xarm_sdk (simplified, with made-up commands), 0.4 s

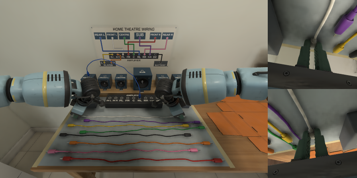R 552 -244 18, 0 -57 -82, 100 0 1, 11. L 554 301 18, 0 57 -82, -100 0 1, 11. Base. Head 0 37. Camera 230 0 430, 80 0 -60, 0 -100 0
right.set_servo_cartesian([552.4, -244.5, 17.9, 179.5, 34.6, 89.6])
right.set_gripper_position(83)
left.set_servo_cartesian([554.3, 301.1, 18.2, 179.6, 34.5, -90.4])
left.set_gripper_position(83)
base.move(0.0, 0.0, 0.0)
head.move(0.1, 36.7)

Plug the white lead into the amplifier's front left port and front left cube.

right.set_servo_cartesian([551.3, -234.9, 47.0, 173.9, 25.5, 81.2])
right.set_gripper_position(0)
left.set_servo_cartesian([555.3, 298.6, 43.4, 184.7, 25.0, -82.7])
left.set_gripper_position(0)
